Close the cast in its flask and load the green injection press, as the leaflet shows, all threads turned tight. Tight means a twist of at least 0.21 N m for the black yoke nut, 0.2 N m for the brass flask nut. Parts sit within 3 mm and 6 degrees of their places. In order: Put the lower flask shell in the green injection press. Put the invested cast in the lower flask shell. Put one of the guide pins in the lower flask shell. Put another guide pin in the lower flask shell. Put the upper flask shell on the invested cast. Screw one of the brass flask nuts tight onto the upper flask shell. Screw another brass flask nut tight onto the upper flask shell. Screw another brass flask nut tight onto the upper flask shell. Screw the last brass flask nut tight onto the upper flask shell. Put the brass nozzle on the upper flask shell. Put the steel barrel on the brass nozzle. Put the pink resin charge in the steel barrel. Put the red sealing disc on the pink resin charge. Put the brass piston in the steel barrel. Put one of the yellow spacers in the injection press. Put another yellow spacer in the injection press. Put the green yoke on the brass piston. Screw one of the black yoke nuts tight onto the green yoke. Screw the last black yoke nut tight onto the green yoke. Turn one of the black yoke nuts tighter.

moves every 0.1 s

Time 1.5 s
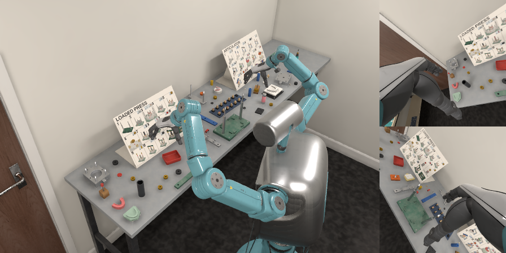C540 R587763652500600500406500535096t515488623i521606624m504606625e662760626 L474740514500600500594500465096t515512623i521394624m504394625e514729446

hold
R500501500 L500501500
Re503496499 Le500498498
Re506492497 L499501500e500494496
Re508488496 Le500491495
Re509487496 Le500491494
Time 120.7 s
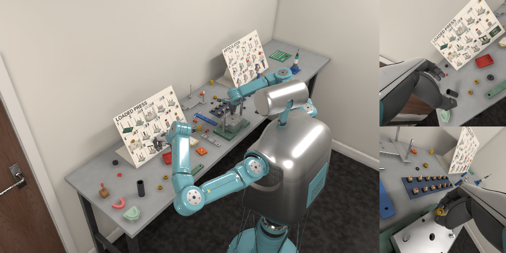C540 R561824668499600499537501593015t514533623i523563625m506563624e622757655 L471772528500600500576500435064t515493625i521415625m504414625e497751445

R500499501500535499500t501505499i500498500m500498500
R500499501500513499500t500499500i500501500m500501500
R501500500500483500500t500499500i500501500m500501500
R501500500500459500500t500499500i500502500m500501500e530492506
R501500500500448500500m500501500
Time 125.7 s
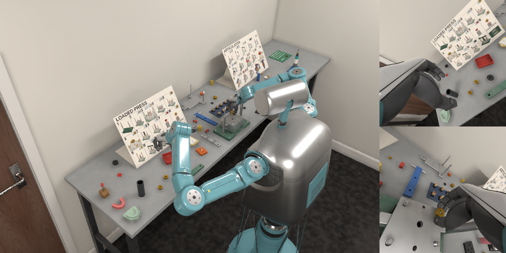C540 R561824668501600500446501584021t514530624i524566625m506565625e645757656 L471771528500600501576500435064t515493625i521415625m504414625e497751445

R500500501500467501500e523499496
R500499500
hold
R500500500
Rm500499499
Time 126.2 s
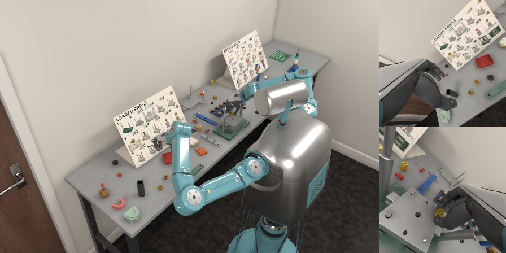C540 R562824668500600500424500565021t514530624i524566625m506566625e651756655 L471771528500600500576500435064t515493625i521415625m504414625e497751445

R500500500500499500500t501499500i500499500m500501500
R500500500500497500500t501506499i500497499m500497499
R500500500500508500500t502517495i499492498m500491497
R500500500500530500500t503527490i498487496m499486495
R499500500500547500500t503526489i498487496m499487495
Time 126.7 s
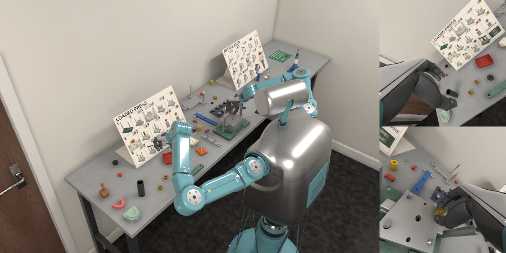C540 R562824668500600499443501582014t515534623i524564625m506563624e648757655 L471771528500600500576500435064t515493625i521415625m504414625e497751445

R499500500500554500500t503524490i498487496e453496504
R499500500500555500500t503522491i498488496m500490496
R499500501501554500500t502519493i498490497m500491497
R499500501500554500500t502516494i498492497m500493497e452504496
R499500501500555500500t502514495i498493498m500494498
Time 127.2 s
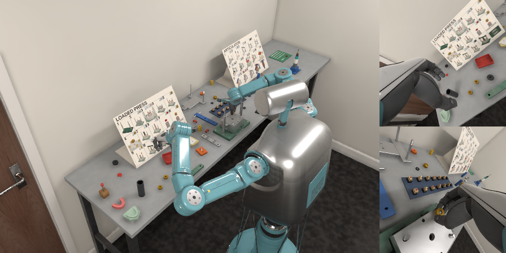C540 R561824668499600500537501593014t515533623i524563625m506562624e624757656 L471772528500600500576500435064t515493625i521415625m504414625e497751445

R500500501500544499500t501507498i499496499m500497499
R500500500500524499500t500501500i501500500m500499500
R500500500500497500500t500499500i500501500m500501500
R501500500500470500500i500502500m500502500e520492504
R501500500500453500500t500499500i500502500m500502500
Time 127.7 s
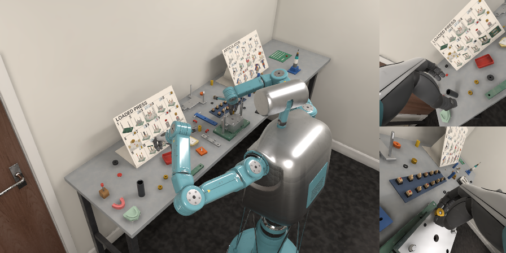C540 R561824668500600500540500592019t515531624i524565625m506565625e619758655 L471771528500600500576500435064t515493625i521415625m504414625e497751445

R501500500500447500500
R501501500500445500500i500499500e549496504
R501500500500445500500
R501500499499445500500t500500499m500499500
R501500500499445500500
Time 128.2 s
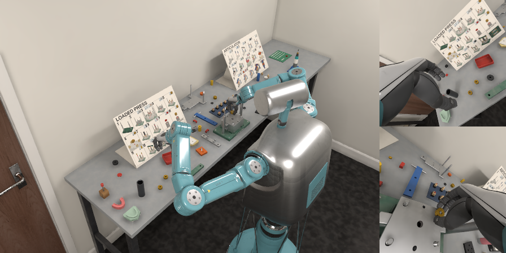C540 R561824668501600499446501584020t515530623i524565625m506565625e643756656 L471771528500600501576500435064t515493625i521415625m504414625e497751445

R501500501500456501500t500499501e533501495
R500499501500475501500t501509498i499496499m500496498
R500499500500502501500t502522493i498489497m500490496
R500500499500530500500t504530487i497485495m500486494
R499499500500548500500t503526489m500488495
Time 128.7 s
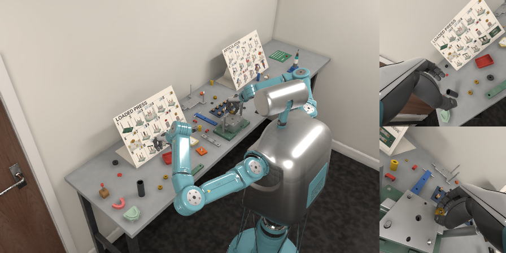C540 R562824668501600500443501582014t515535623i524564625m506563624e648757655 L471771528500600500576500435064t515493625i521415625m504414625e497752445

R498499500500554500500t503523491e453496504
R498499501500555501500t502521492i498488496m500490496
R499499501501555500500t502519493i498490497m500492497
R499499501501555500500t502516494i499492498m500494498e451504496
R499499501500555500500t502514495i499493498m500495498
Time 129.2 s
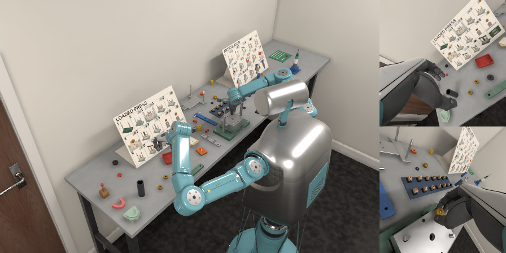C540 R561824668499600500537500593015t515533623i524563625m506563624e624757656 L471772528500600500576500435064t515493625i521415625m504414625e497751445

R500499501500543500500t501507498i499497499m500497499
R500499500500524499500t500501500i499500500m500499500e481501495
R500499500500498499500t500499500i500501500m500501500
R500500500500470500500i500501500
R501500500500452500500t500499500i500502500m500502500
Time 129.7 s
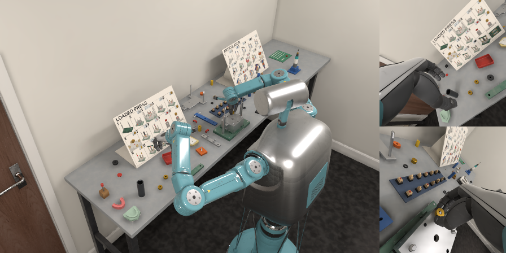C540 R561824668500600500539500592019t515531624i524565625m506565625e619758655 L471772528500600500576500435064t515493625i521415625m504414625e497751445

R501500500500446500500e544493506
R501500500500446500500i500500499m500501499
R501500500500446500500t500500499m500499499
R502500500499446500500i500499500e549501497
R501500500499446500500
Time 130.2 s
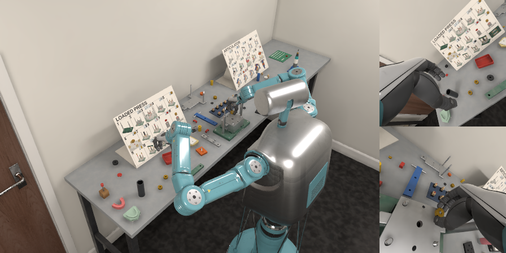C540 R561824668501600500446501584020t515530623i524565625m506565624e643756656 L471771528500600500576500435064t515493625i521415625m504414625e497751444

R501500500500456501500t500501501i500498501m500503501
R501501500500475501500i500497500
R500500500500503500500t500497501i499500500m500502501
R499500500499531500500t501511496i498494498m500494498e480497504
R499500500500548500500t503524491i498488496m499487496
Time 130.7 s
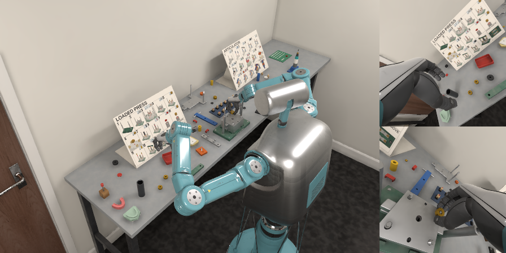C540 R561824668500600499444501583017t515533623i524564625m506565624e648757655 L471772528500600500576500435064t515493625i521415625m504414625e497751444

R499500501500553500500t504529488i498485495m499485494
R499499501501554501500t504526489m500488495e450497501
R499499501501555500500i498486495m500488495
R500499501501555500500t503524490i498487496m500489496
R500499501500554500500t503522492i498489497m499490497e457507494
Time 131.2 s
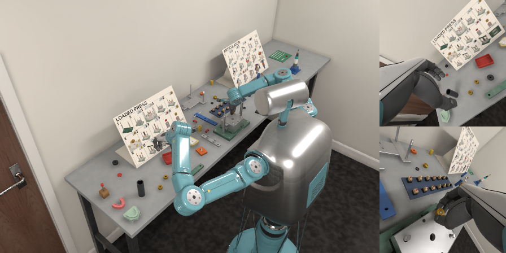C540 R561824668499600500537500593014t516534623i524562625m506564624e624757655 L471772528500600500576500435064t515493625i521415625m504414625e497751444

R501499500500543500500t501511497i499495499m500495498
R501499500500525499500t499500500i500501500m500500499
R501500500500498500500t499499500i500501500
R501500500500470500500t500499500i500502500m500501500
R502500500500452500500m500501500e538492507
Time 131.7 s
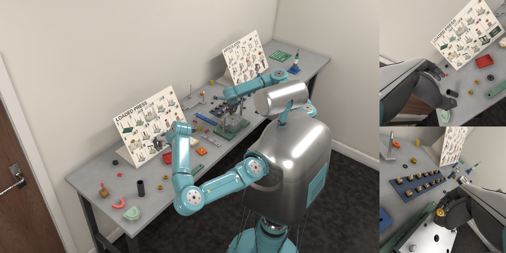C540 R561824668500600500540500592019t516530624i525564625m506565624e619758655 L471771528500600501576500435064t515493625i521415625m504414625e497752445

R502500499500446500500
R501500499500445500500m500499500e548494503
R500500500500445500500t499501499
R500500500500444500500
R501500500500444500500
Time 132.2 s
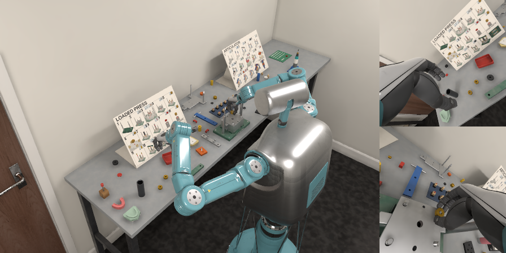C540 R562824668501600500446501584019t515531623i525565625m506565624e643756656 L471772528500600500576500435064t515493625i521415625m504414625e497751444

R501499500500456501500t500502500i499498500
R500499500500475502500t502514497i498492498m500494498
R499500500500502501500t503525490i497486495m499488495e499497500
R499500499499530500500t502521492i498489496m499489496e480496504
R499500500500548500500t501517494i499491497m500491497
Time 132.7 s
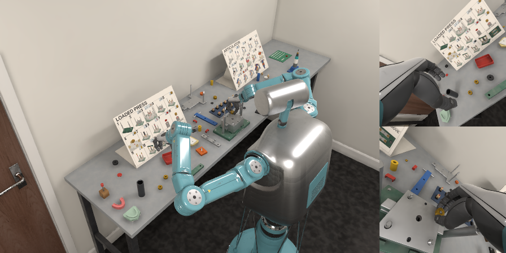C540 R561824668500600499443501582015t515534623i524563625m505564624e648756655 L471772528500600500576500435064t515493625i521415625m504414625e497751444

R499499500500554500500t502516495
R499499500500555500500t502518494m500490497e449496501
R499500501501555500500m500490496
R499500501501554500500t503517494i498492498
R500500501500554500500t503515495i498493498m500492497e454506493
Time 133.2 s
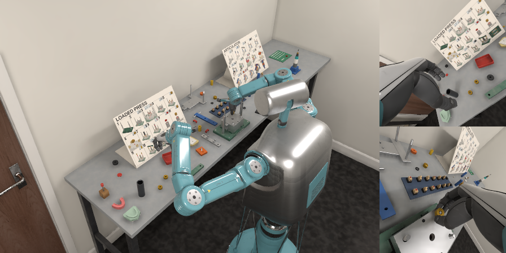C540 R561824668499600499537501593015t514533623i524562625m506563625e624757655 L471772528500600500576500435064t515493625i521415625m504414625e497751444

R500499500500544500500t501508498i499497499m500496499
R500499500501524499500t499500500i501500500m499500500
R500500500500497500500t500499500i500501500m500501500
R501500500500470500500t500499500i500502500m500501500
R501500500500452500500t500499500m500502500
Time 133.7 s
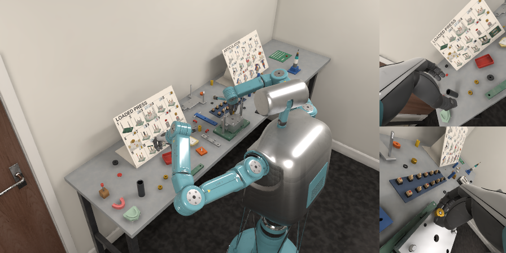C540 R561824668500600500540500592020t514530624i524564625m506565625e619758655 L471771528500600500576500435064t515493625i521415625m504414625e497751445

R501500499500446500500e544492506
R501500499500445500500m500500499
R501500499500445500500m500499500
R501500500500446500500t500499500
R501500500500446500500e545501495
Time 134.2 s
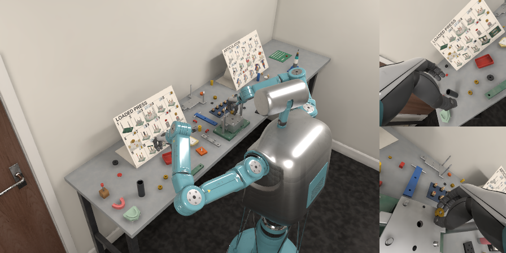C540 R561824668501600500446501584021t514530624i524565625m506565625e643757656 L471771528500600501576500435064t515493625i521415625m504414625e497751445

R501499500500457501500
R500499500500478501500
hold
hold
hold
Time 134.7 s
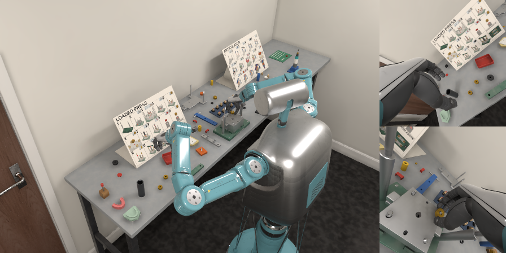C540 R561824668500600500424500565021t514529624i524565625m506566625e651757655 L471772528500600500576500435064t515493625i521415625m504414625e497751444

R501499500499498501500t501501501i500499501m501500500
R501499500499500501500t501502500i499500500m500499499
R500500500500519500500t502511497i499495499m500494498
R499500500500540499500t503520493i498491497m499489496
R499500500500552500500t502519493i499490497e458496505
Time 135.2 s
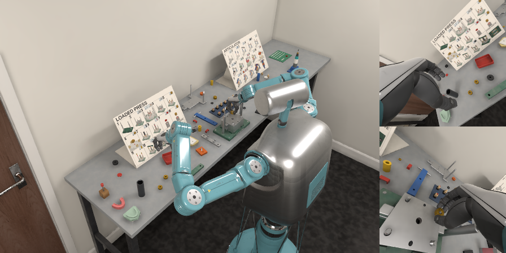C540 R561824668500600499452501588015t515534623i524564625m506563624e647757656 L471771528500600500576500435064t515493625i521415625m504414625e497751444

R499500500500554500500i498490497m500490497
R499499500501554500500m500491497
R499499501501554500500t502517494i498491497m500492497e449501497
R500500501501555500500t502515495i499492498m500493497
R500499501500551500500t501511496i499494498m500495498
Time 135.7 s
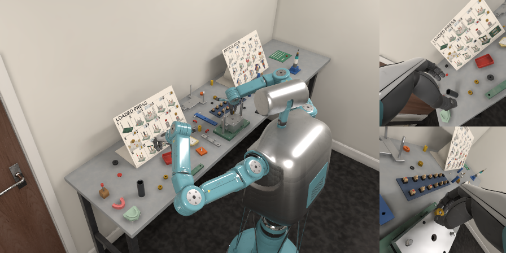C540 R561824668499600500546500589015t515533623i524563625m506563625e622757655 L471772528500600500576500435064t515493625i521415625m504414625e497751445

R500499500500534500500t500504499i500498500m500498500
R501500500500512500500t500500499i500501500m500501500
R501499500500483500500t500499500i500502500m500501500e512494503
R501500500500460500500t500499500i499502500m500502500
R501500500500448500500
